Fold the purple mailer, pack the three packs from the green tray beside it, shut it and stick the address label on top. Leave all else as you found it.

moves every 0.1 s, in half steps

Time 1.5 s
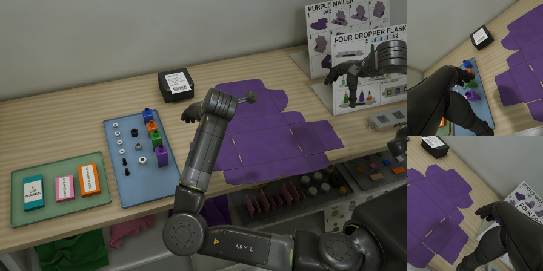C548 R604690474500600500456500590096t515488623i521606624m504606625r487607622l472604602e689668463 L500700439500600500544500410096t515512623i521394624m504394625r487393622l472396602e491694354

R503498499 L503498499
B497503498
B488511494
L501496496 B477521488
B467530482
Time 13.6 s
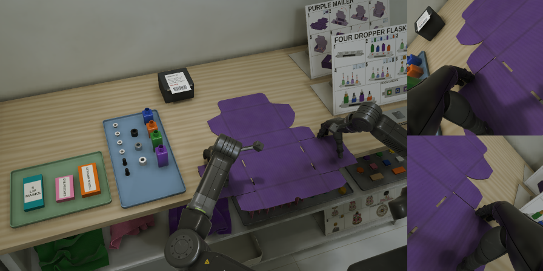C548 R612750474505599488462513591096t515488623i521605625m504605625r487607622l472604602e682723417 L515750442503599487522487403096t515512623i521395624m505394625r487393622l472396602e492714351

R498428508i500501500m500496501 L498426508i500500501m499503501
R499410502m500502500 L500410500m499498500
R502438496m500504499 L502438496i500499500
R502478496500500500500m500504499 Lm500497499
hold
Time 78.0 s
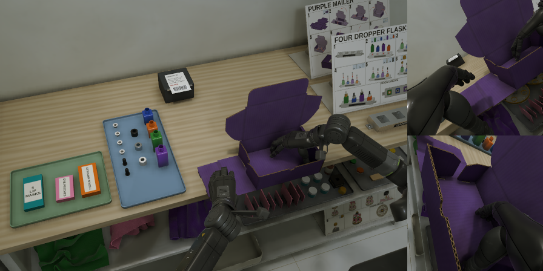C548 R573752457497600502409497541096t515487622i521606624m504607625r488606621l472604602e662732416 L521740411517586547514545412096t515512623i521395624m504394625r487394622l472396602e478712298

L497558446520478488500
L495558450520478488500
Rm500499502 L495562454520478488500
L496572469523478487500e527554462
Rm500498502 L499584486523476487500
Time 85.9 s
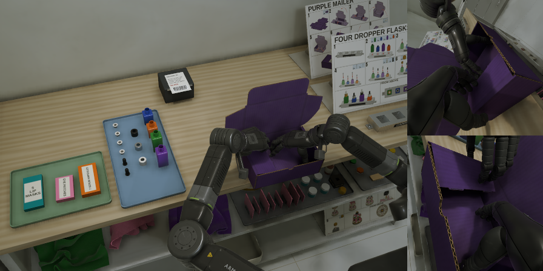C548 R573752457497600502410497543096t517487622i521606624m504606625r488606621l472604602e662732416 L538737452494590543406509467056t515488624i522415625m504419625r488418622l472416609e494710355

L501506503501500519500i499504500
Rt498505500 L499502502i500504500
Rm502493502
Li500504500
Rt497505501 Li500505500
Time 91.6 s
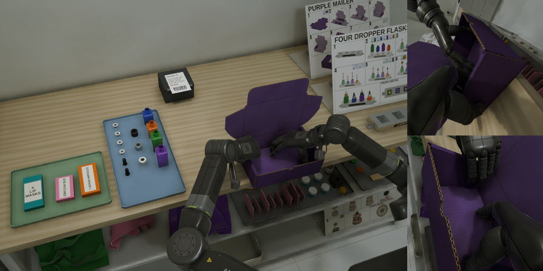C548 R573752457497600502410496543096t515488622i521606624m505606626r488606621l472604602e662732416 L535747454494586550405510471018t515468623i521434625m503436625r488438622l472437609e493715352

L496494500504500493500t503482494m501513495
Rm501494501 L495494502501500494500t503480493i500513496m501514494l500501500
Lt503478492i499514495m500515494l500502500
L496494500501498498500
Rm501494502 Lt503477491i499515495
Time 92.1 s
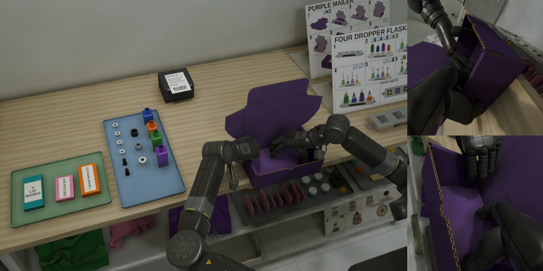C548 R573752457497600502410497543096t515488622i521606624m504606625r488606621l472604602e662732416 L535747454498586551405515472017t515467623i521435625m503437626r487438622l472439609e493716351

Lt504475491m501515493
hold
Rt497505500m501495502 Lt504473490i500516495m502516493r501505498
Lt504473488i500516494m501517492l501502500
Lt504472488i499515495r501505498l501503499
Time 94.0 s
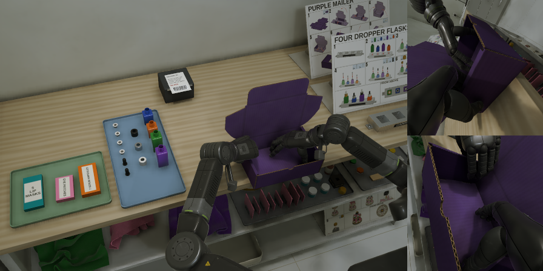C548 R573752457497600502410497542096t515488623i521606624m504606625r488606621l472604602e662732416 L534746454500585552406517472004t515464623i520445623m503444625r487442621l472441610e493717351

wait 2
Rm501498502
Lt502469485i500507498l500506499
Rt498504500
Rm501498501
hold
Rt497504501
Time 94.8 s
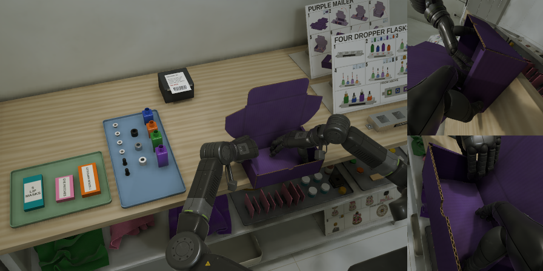C548 R573752457497600502409497542096t515488622i521606624m504606626r488606621l472604602e662732416 L534746454499585552406517472004t516464623i521445624m506445625r488443621l472441610e493717351

Rt498505501
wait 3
Rm500498501
Li500505497r501505498
hold
hold
Rt499505501 Li499505498l501506498
Rm501499502 Lr500505497
hold
hold
Ll501507498
Li500505499
hold
hold
Lm499513492
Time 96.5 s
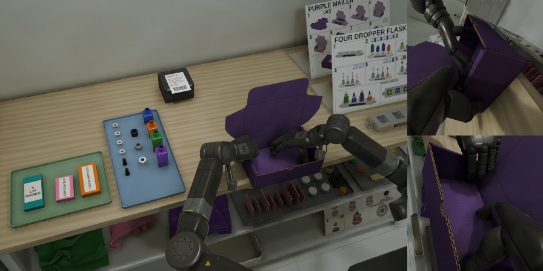C548 R573752457497600502409497542096t515488622i521606624m504606625r488606621l472604602e662732416 L534746454499585552406517472004t516464623i521445624m506445625r488443620l473441610e493717351

Rt499505501m500499501 Lt501470485i500504498
hold
Lm501512493
L502500501504498500500t501475489i500501500m501508495r500504498
L502508501506496506500t500480492i500498501m501507496r500503498l501506498
L503516499510496512500t499483494i500497501m501508496
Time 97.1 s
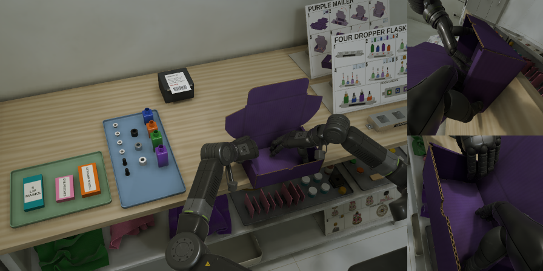C548 R573752457497600502409497542096t515488622i521606624m504606625r488606621l472604602e662732416 L534747454499585553405516472005t515464623i521444624m503444624r488443620l472441610e492717350

Rm501499501 L504524500510496515500t499486495r501503499
Rt500505501 L504532500508496515500t500488496i499504498m501506497r501501500l503505498
L504540500508496515500t500489497e496504491
L504546500508496515500t502490498i500503499
L503546499506496514500i501500500r499499501l502502499
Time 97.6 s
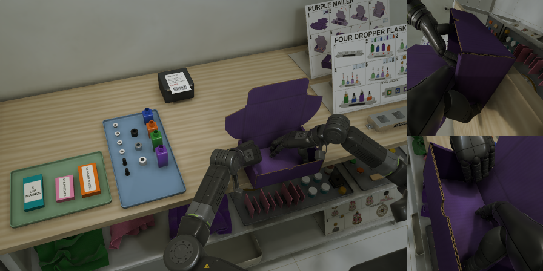C548 R573752457498600502409497542096t514489622i521606624m504607625r488606621l472604602e662731416 L534750454485577561405505470005t511465624i520445623m504445624r488443620l473444609e491717348

Rt501504501 L503540499504498514500t505489497i500499500
L502538496506500510500t505486495i500500499m500502500l499499501
Rm502497501 L502538496507500508500i500501500l499498501
L502538496508500506500t504487496r500501500
L503538495510502507500i500501500l500501500
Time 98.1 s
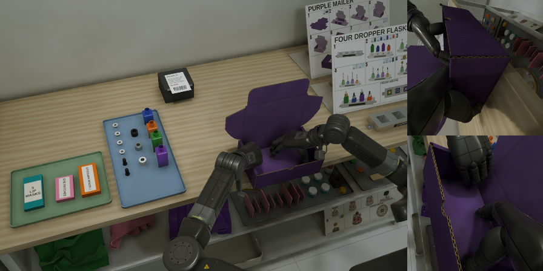C548 R573752457498600502409497542096t515489622i521606624m504607625r488606621l472604602e662731416 L534750454479574565405501468006t513465623i521444624m504445624r487442621l472443609e491717347

hold
Rt501504501m502497502
hold
Rt501504501
hold
Rt502504501m502496502
hold
hold
hold
Rm501496501
hold
hold
hold
hold
Rm501495502
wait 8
Rm501494502
hold
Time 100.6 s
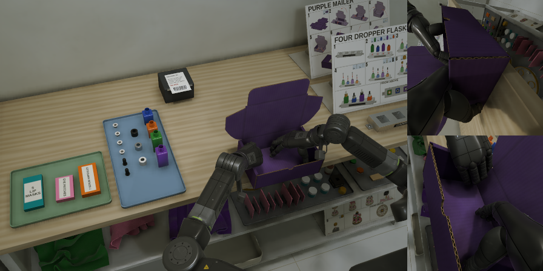C548 R573752457498600502409497542096t515489622i521606624m504607625r488606621l472604602e662732416 L534750454479573565405501468006t513465624i521444623m504445625r488443621l472444609e491717347

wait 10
Rm501493501
hold
hold
hold
hold
Rm501493502
hold
hold
hold
hold
Rm501493503
hold
Rt502504501
Rm502493502
hold
hold
hold
hold
hold
hold
Rm501493501
L502538496
R504526497 L499530497500504500500
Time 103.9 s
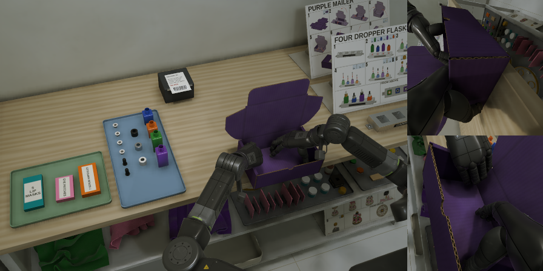C548 R573752457498600502409497542096t515488622i521606624m504607625r488606621l472604602e662732416 L534750454479573565405501468006t513465624i521444623m504445625r488443621l472444609e491717347

R505514496 L499518497492506494500
R504504497 L498504499487506491500
R504494497 L497490501484508487500
R500492513 L497488519490508490500
R494494537498502499500t499498500 L492492541496504495500i500503499m501505498r500501500l500502500
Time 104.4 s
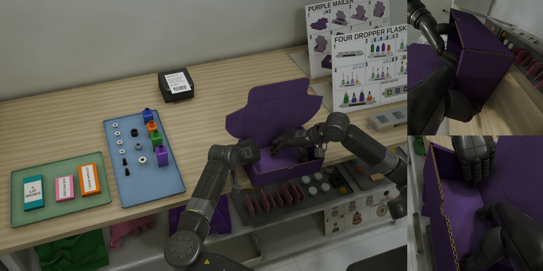C548 R573751458499600501409498542096t517492623i521606624m505603626r488606621l472604602e661731416 L534749456489581557404506472006t513464624i521443624m504444625r487442621l473443610e492715351

R489498558t498496500 L489498558
R488500564m499499501 L487500563500500500500l499503499
R488500564m499500500 L486502565500502500500l499503499
R488500561m499501500 L486500565
R488500561501502498500m499502500 L488500564t502488496r500501500
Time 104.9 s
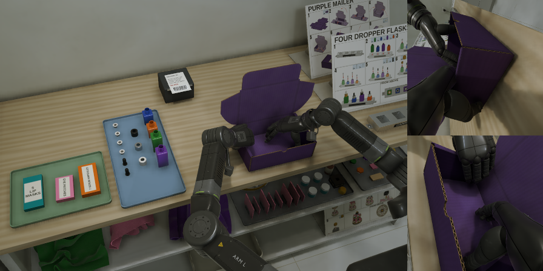C548 R569751474499600500410499543096t515488623i521606624m504602626r488606621l472604602e651723419 L530749472490582556404506474005t514464624i521444624m505444625r487443621l473444609e505714365

R488500561m500502500 L489498562
R491500543502502501500m500502499 L493500544
R497500519m500502499 L500500518502500501500
Rm500502499 L500500500r500502499
hold
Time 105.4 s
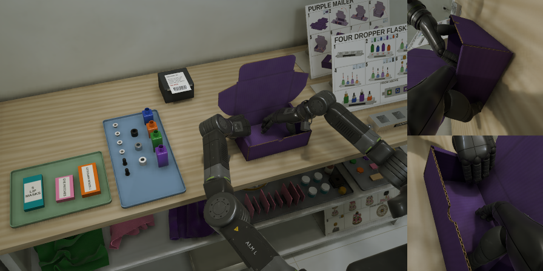C548 R567751484499600500410499544096t515488623i521606624m504605625r488606621l472604602e643717420 L528749482490582557403506475005t514464624i521443624m505444625r487444621l473444609e516710374

hold
L502500496
hold
R502500496 L504500493
L503498490
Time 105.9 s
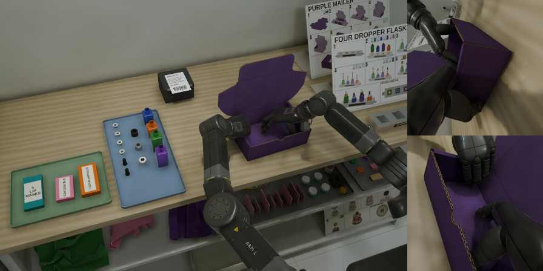C548 R567751484499600500410499544096t515488623i521606624m504606625r488606621l472604602e644717419 L528749482490582557403505474005t514464623i521443624m505444625r487444621l473445609e515710374

R504500497 L503498490
R504500497 Lt500491497r501500500
Lt500490497i499505499
Lt499493498i499503499
Lr500499500
Ll501500500
R503498495 L503498495m500504499 B501501500
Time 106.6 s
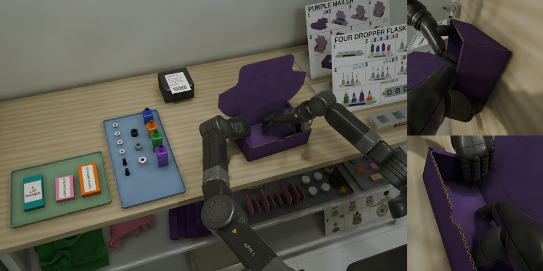C548 R568751483499600500410499544096t515488623i521606624m504606625r488606621l472604602e644717419 L528749481490582557404506474006t513464624i520443624m505444625r488444621l473445609e514711373

R502498492 L502498492 B502501499
R502500492 L503498490 B503502498
R502500492500498500500 L503500490e489498494 B504503497
R504498488 L505498487500498500500e485500490 B505504497
R503498486500498500500 L502496483 B506504496
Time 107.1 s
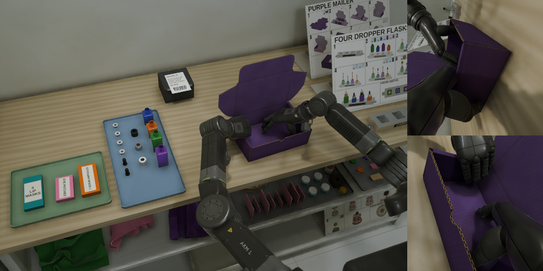C548 R568751483499600500410499544096t515488623i521606624m504606625r488606621l472604602e645719420 L528749481490582557403505475006t513464624i520443624m504444626r488443621l473445609e510711373

R504498484 L505496482501498498500 B507505496
R507500483500498500500 L506498480 B508505495
R507498481e515504501 L505500478500498500500 B509506495
R507498481500498500500e515502501 L506498476 B510506494
R506498479500496500500e513506500 L508496475500498500500 B510507494
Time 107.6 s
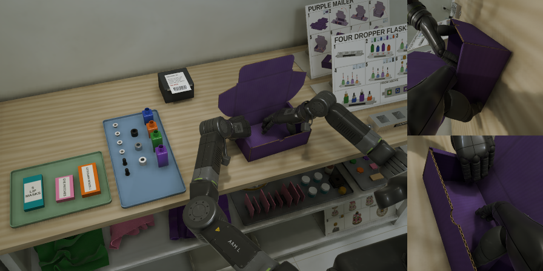C548 R568751483499600501410499544096t515488623i521606624m504606625r488606621l472604602e647720423 L528749481490582557403506475006t513464624i520443624m504444626r488443621l473445609e501713373

R507500477 L508498475500496500500 B511507493
R506498474 L507498472 B512508493
R507496477500498500500 L508496470500498500500 B513509492
R508500475498496499500 L508500470498498499500 B513509492
R508498473498496499500 L508498469501496498500 B513509492
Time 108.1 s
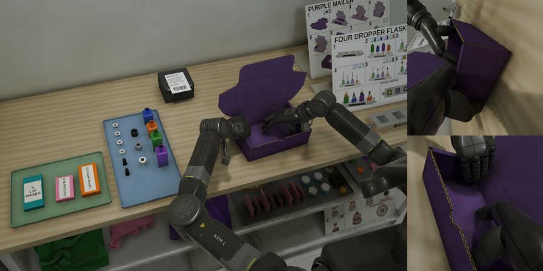C548 R568751483499600501410499544096t515488623i521606624m504606625r488606621l472604602e648724426 L528749481490582557403506475006t513464624i520443624m504444626r488443621l473445609e491714375

R508498473500496500500 L508498468500496500500 B513509492
R509498471500496500500 L510496465500496500500t499493498m500505497 B514509491
R509498471500496500500 L510496467 B515510491
R508498473500496500500 L510500467500496500500e480496480 B515510492
R508498473500496500500 L508498466e480492480 B515510491
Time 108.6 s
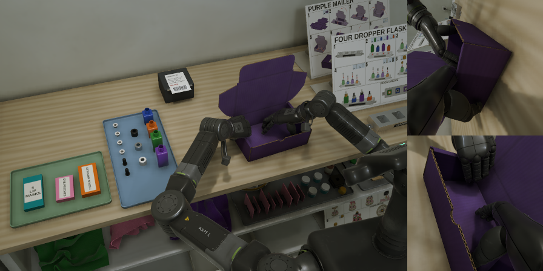C548 R568751483499600501410499544096t515488623i521606624m504606625r488606621l472604602e649727429 L529749481490582557403506475006t513465624i520443624m504445625r488443621l473445609e480714379

R508498471 L509496465500496500500 B515510491
R510498472499496502500 L510496467 B514510491
R510498472 L509498467500496500500 B514510491
R508498471498496499500 L511498468 B514509491
R509498473 L511498468500496500500 B514509492
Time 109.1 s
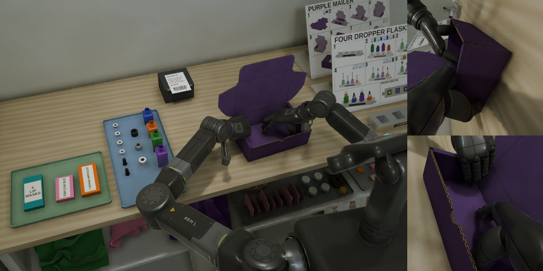C548 R568751483499600500410499544096t515488623i521606624m504606625r488606621l472604602e650729431 L528749481490582557403506474006t513465624i520443624m504445625r488443621l473445609e470713383

R510498476500496500500 L510498469 B514509492
R508498473 L508498469500498500500 B514509492
R508498473500496500500 L507498471500498500500 B513509492
R507498477 L508498473500496500500 B512508493
R508498477500498500500 L508496473 B511508493
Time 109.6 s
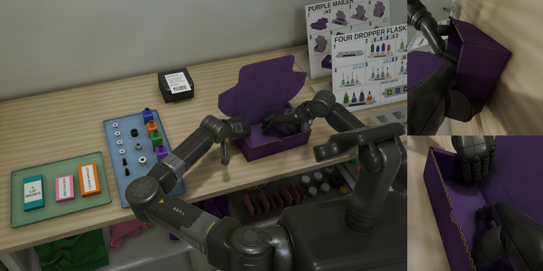C548 R568751483499600500410499544096t515488623i521606624m504606625r488606621l472604602e651731434 L528749481490582557403506474006t513465624i520443624m504445625r488443621l473445609e462714388

R507498479500496500500 L509496474500498500500 B511507493
R507498479 L506498477500498500500 B510507494
R506498483 L507498479500498500500 B509506495
R506498483500498500500 L507498481500498500500 B508506495
R505496485 L506496481 B508505495
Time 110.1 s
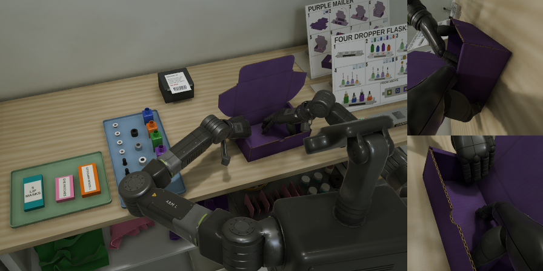C548 R568751483499600501410499544096t515488623i521606624m504606625r488606621l472604602e651733435 L528749481490582557403506475006t513465624i520443624m504445625r488443621l473445609e457714393

R505498485 L503496484500498500500 B507504496
R504498489 L504498487 B506504497
R504498489500498500500 L504498487500498500500 B505503497
R503498490 L504498489 B504503497
L502498492
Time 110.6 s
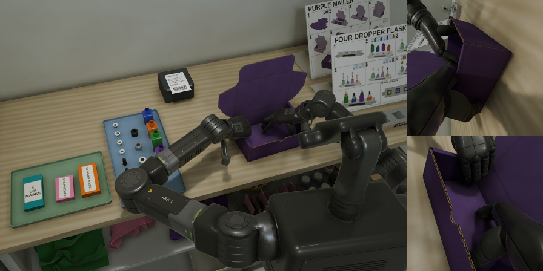C548 R568751483499600501410499544096t515488623i521606624m504606625r488606621l472604602e651733436 L528749481490582557403506475006t513465624i520443624m504445625r488443621l473445609e454714395

R503498497 B501501499
L501496496
hold
hold
R501498498
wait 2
Lt500495499i500502500m500503499
Lt500498500i500501500m500501500
Lt500501500i500499500m500499500r500499500l500499500
Lt500501500i500498500m500499500r500498500l500498500
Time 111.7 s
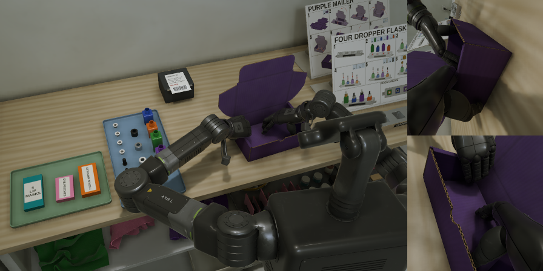C548 R568751483499600501410499544096t515488623i521606624m504606625r488606621l472604602e651733436 L529749481490582557403506475007t513465624i520443624m504444626r488443621l473445609e454714396

Lt500502500i500498500m500498500r500497500l500497500
Lt500502500i500497500m500497500r500497500l500497500
Lt500506499i500493500m500492499r500492500l500493500
Lt501511500i500487501m500487500r500487500l500488500
Lt502516500i500482501m500483500r500488501l499482500
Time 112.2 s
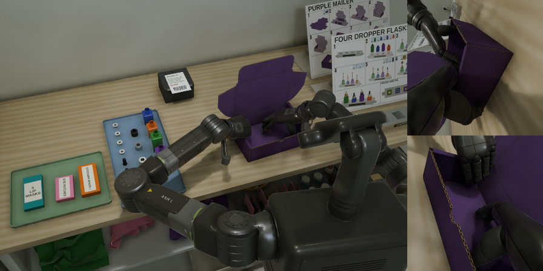C548 R568751483499600501410499544096t515488623i521606624m504606625r488606621l472604602e651733436 L529749481490582557403506475022t513472624i520434625m504435625r488434621l473436609e454714396

Lt502518501i500480501m500482501r500487501l499481501
Lt501519500i501480500m500483500r500485501l499479499
Lt500519500i501481500m500481500r500483501l500482497
L501498498t500514500m500485500r500483500l500487496
Li500495500r500488499
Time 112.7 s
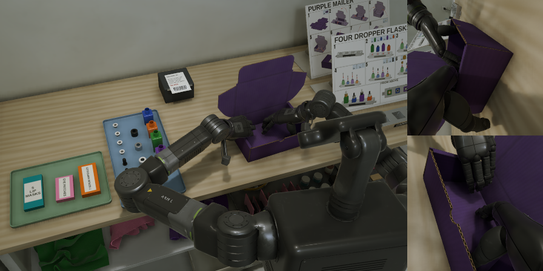C548 R568751483499600501410499544096t515488623i521606624m504606625r488606621l472604602e651733436 L529749481490582557403506475079t515499625i521404626m504407626r488410623l472406607e454714396

hold
Ll501500500
Li500501500
hold
L501496498
L501490498l499499500
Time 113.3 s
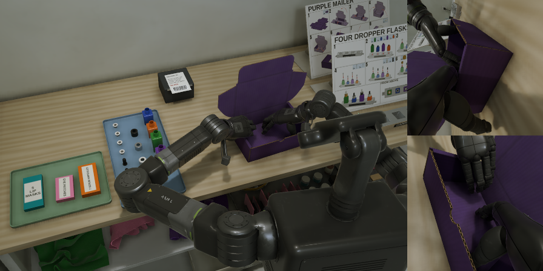C548 R568751483499600501410499544096t515488623i521606624m504606625r488606621l472604602e651733436 L528749481490582557403506475083t515502625i521404626m504404626r488404622l473404606e454714396

R502500501 L501472496
R502506507500496500500 L504434493
R504512514500492500500 L506402489501500498500
R505516516500490500500 L503396490499498491500
R505522518500492500500m499502501 L501414492493496483500
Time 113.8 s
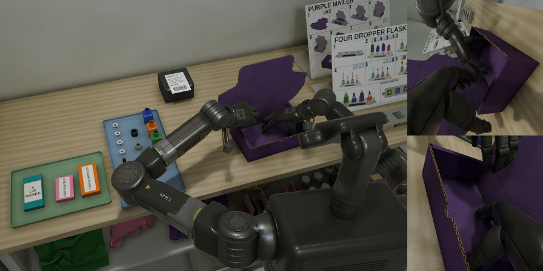C548 R568752486498600501408497539096t517487623i521606624m505605625r488606621l472604602e651733436 L529730479493582556404510474083t515502625i521404626m504404626r488403622l472403606e453708397

L497430497490494474500
R504520506499498497500m498502501 L494440500489492467500
Rt496502501 L493446502489490463500
L494446500489490461500
Rt495503501m497502501 L493444502489490461500e488496484
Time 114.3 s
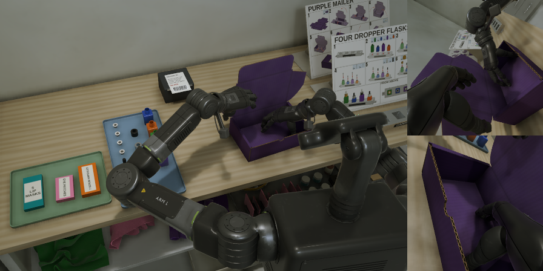C548 R568752487497600502407496537096t518486623i521606624m505606625r488606621l472604602e650733436 L528715478515586548413535465083t515502625i521404626m504404626r488403622l472403606e451706394

Rt494503501 L493448502489492463500
Rt494504501 L495446503489492463500
Rt494504501m497503501 L495448503489492463500
Rt493504501 L495446503489490463500
L497446501489490463500
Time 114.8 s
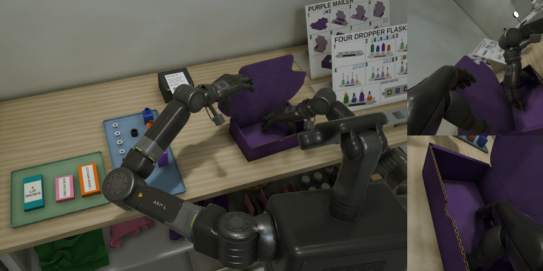C548 R568752487497600502407496538096t516487623i521606624m504607626r488606621l472604602e651733436 L527701478540581542432557454083t515502625i521404626m504404626r488403622l472403606e449706391

Rt493504501 L499444502489492463500
Rt494504501m498501500 L499446502489492463500
L501444503489492463500
Rm498500500 L502446507489490463500e497496497
Rt494505501 L500450519491492463500e504496508
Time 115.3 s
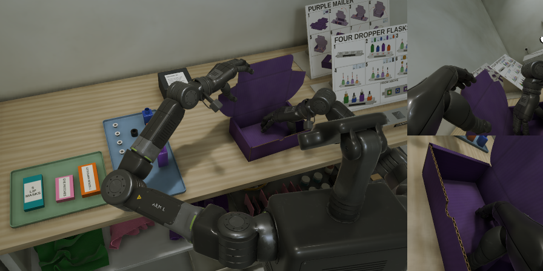C548 R568752487497600502407497538096t515487623i521606624m503608625r488606621l472604602e650733436 L528687479562568539458571443083t515502625i521404626m504404626r488403622l472403606e449707390

R505520504 L498460539491492468500
Rt494505501m499499501 L498486573493496481500
L496508591498498493500
L498514566
Rm499498501
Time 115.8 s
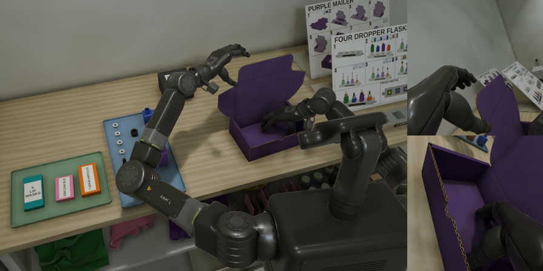C548 R568752487497600502407497538096t515487623i521606624m504608625r488606621l472604602e650733436 L527685494569561538468573440083t515502625i521404626m504404626r488403622l472403606e456710400

Rm499498501
Rt494506501
hold
Rm499497501
hold
L503498505
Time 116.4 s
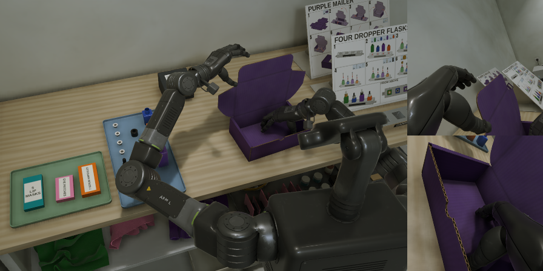C548 R568752487497600502408497538096t515487623i521606624m504608625r488606621l472604602e650733436 L527685494569561539468573440083t515502625i521404626m504404626r488403622l472403606e456710400

Rm500496502
L503498505
Rt495507502
L502498501
Rm499495501
E505500
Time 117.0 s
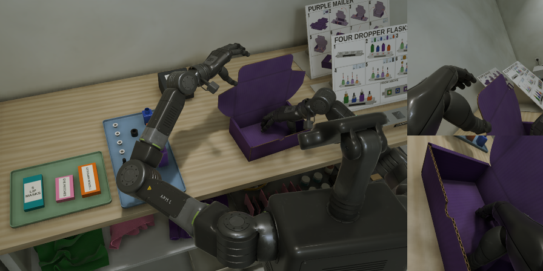C548 R568752487497600502408496538096t515487623i521606624m504608625r488606621l472604602e650733436 L527685495569561539468573440083t515502625i521404626m504404626r488403622l472403606e457709401

E524500
E546500
Rm499494502 E559500
Rt495507502 E549500
hold
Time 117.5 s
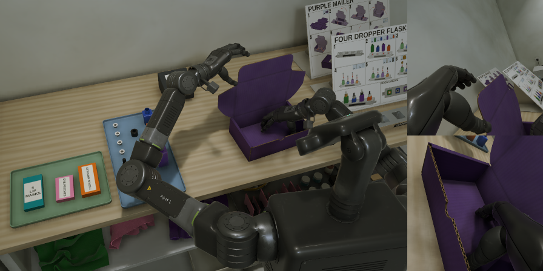C548 R568752487497600502407497538096t515487623i521606624m504608625r488606621l472604602e650733436 L527685495569561539468573440083t515502625i521404626m504404626r488403622l472403606e457709401

Rt495508502
hold
Rm500493502
Rm500493501
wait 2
L511512505
Rm499492502 L524532510500498500500
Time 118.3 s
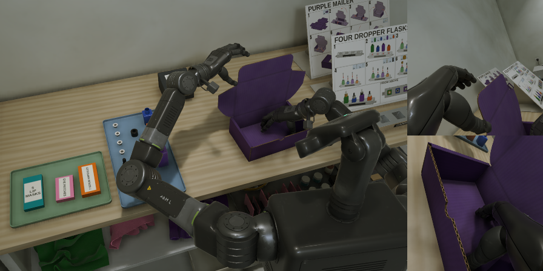C548 R568752487497600502408497538096t515487623i521606624m504607625r488606621l472604602e650733436 L527686495569561539468574440083t515502625i521404626m504404626r488403622l472403606e457710401

L533546516
Rt496508502 L533546516500498500500
L523532512505506503500
L511514505512520507500
Rm500491502 L501498498518526509500e526518519
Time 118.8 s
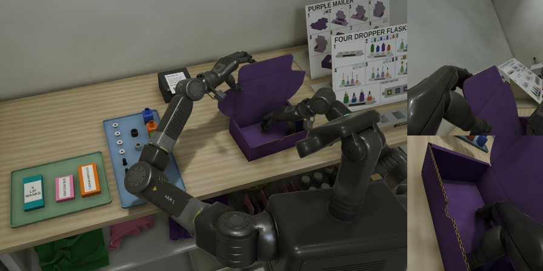C548 R568752487497600502407497538096t515487623i521606624m504607625r488606621l472604602e650733436 L533695498569561537464575444083t515502625i521404626m504404626r488403622l472403606e462716404

L501496494524522510500
L505496492528512515500
Rt496509502 L507498488530504521500t500498500
L508498486530502523500t499493501i500503501m500501500
Rm499490502 L510500485530502523500t497488501i500506501m500503500
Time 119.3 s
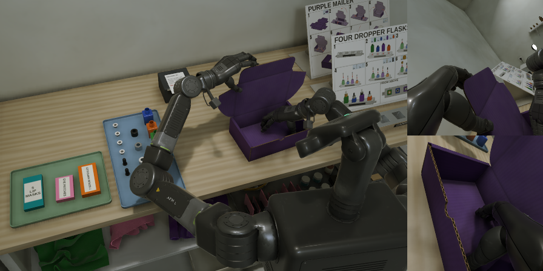C548 R568752487497600502407497538096t515487623i521606624m504607625r488606621l472604602e650733436 L534694496565562545448579467083t520502625i520404626m504404626r488403622l472403606e464719405

L511502486528506527500
L510504487526508530500
Rt496509502 L511506490523510531500t494496500i502504500
Rm501489502 L511508490522510533500t493501499i502502500m500499499
L511508490518512535500t493504499i502500500e496474510
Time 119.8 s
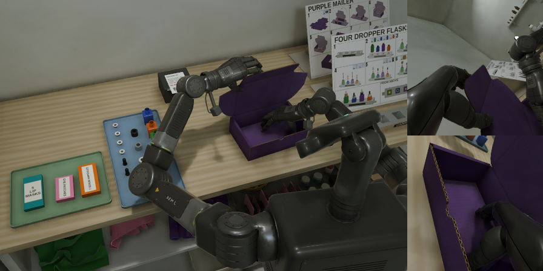C548 R568752487497600502408497538096t515488623i521606624m503608625r488606621l472604602e650733436 L535695493554564554431571485071t522493626i519407626m504407626r488403622l472403606e463717405

L511510493516512538500t492505499i502499500e496468510
Rm502489502 L511522490514506537500t492506499i502499500m500499500
Rm502488502 L508536486513496536500t492507499i502499500
Rt496509502 L504542486513486536500
L501536491512478533500t494507500
